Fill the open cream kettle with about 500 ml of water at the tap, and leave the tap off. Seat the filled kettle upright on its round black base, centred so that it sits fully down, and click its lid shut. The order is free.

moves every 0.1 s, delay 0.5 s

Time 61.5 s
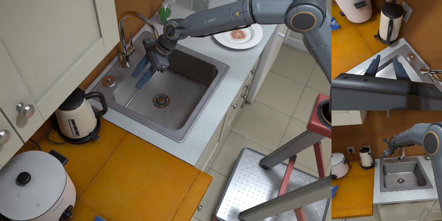C556 R474765463445582483471500596048e603661445

hold
hold
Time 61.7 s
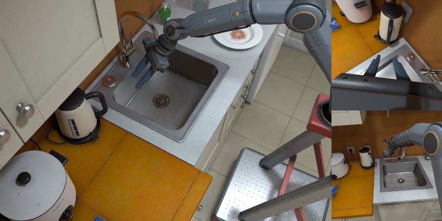C556 R474765463445582483471500596048e603661445

hold
hold
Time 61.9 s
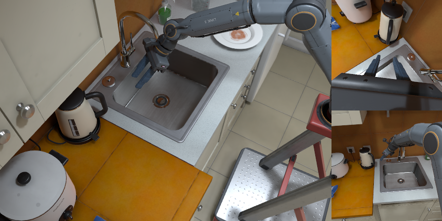C556 R474765463445582483471500596048e603661445

hold
hold
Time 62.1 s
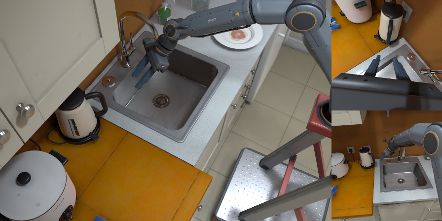C556 R474765463445582483471500596048e603661445

done
